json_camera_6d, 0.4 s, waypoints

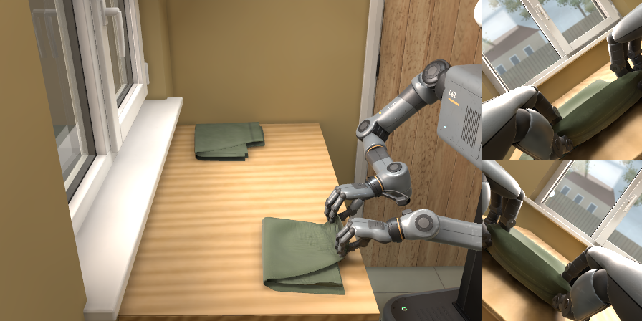R 276 171 1530, -51 82 25, -84 -40 -36, 1, tips 16 39 122, 24 57 125, 6 58 126, -13 50 121. L 274 231 1399, -52 69 50, 84 52 16, 2, tips 17 -34 124, 24 -53 126, 6 -51 126, -13 -47 121. Base. Camera 880, -2 -89 -45
{"right": {"position": [0.276, 0.171, 1.530], "rotation": [0.194, 0.396, -0.897, -0.840, -0.405, -0.360], "gripper": 0.001, "thumb": [0.016, 0.039, 0.122], "index": [0.024, 0.057, 0.125], "middle": [0.006, 0.058, 0.126], "ring": [-0.013, 0.050, 0.121]}, "left": {"position": [0.274, 0.231, 1.399], "rotation": [0.150, -0.501, 0.852, 0.842, 0.516, 0.155], "gripper": 0.002, "thumb": [0.017, -0.034, 0.124], "index": [0.024, -0.053, 0.126], "middle": [0.006, -0.051, 0.126], "ring": [-0.013, -0.047, 0.121]}, "base": [0.000, 0.000, 0.000]}

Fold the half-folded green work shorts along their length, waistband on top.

{"right": {"position": [0.278, 0.173, 1.533], "rotation": [0.195, 0.396, -0.897, -0.841, -0.404, -0.361], "gripper": 0.000, "thumb": [0.022, 0.073, 0.104], "index": [0.022, 0.036, 0.115], "middle": [0.006, 0.044, 0.119], "ring": [-0.013, 0.049, 0.121]}, "left": {"position": [0.276, 0.235, 1.400], "rotation": [0.151, -0.500, 0.853, 0.842, 0.518, 0.155], "gripper": 0.000, "thumb": [0.022, -0.072, 0.105], "index": [0.022, -0.027, 0.114], "middle": [0.006, -0.037, 0.118], "ring": [-0.013, -0.047, 0.121]}, "base": [0.001, 0.000, 0.000]}
